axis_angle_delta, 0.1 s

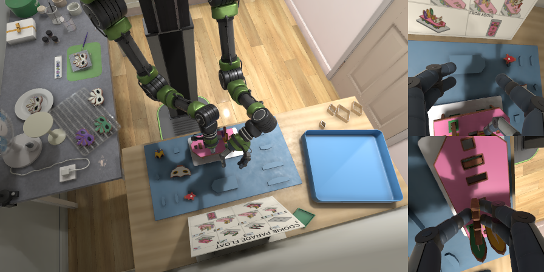R 517 84 132, -16 14 -98, -97 15 18, 6, tips 0 -12 145, 12 11 147, -12 11 147. L 660 132 215, 46 -29 -84, -14 -96 25, 56, tips 0 37 145, 12 -35 146, -12 -36 147. Base. Camera 904 -37 1172, -38 8 -92, 23 97 -1

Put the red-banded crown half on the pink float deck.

right position: -1.7 1.7 -0.8; rotation: -0.51 -0.49 0.71 12.0; gripper: 0.0; thumb: 0.0 0.5 -0.2; index: 0.0 -0.3 -0.1; middle: 0.0 -0.4 -0.1
left position: 0.6 0.5 -1.4; rotation: -0.02 0.71 0.70 2.4; gripper: 5.6; thumb: 0.0 0.0 0.0; index: 0.0 0.0 0.0; middle: 0.0 0.0 0.0
base: 0.0 0.0 0.0
